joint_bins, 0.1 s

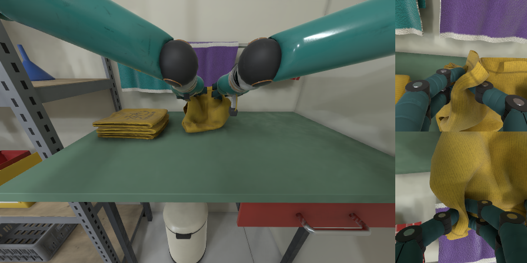R joints 85 44 -85 95 11 -61 10, 674 -90 995, 93 7 -37, -5 100 5, 0, tips 0 -9 144, 12 9 146, -12 8 147. L joints 95 33 -96 86 -163 62 19, 681 23 993, 93 -5 -37, -3 -100 6, 0, tips 0 14 144, 12 -3 147, -12 -4 146. Torso joints 484. Base. Head 0 25. Camera 200 0 1073, 91 0 -42, 0 -100 0

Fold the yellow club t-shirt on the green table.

125 129 127 133 122 124 132 0 128 128 128 128 128 128 128 128 128 136 126 113 133 128 130 144 0 128 128 128 128 128 128 128 128 128 128 128 128 128 128 128
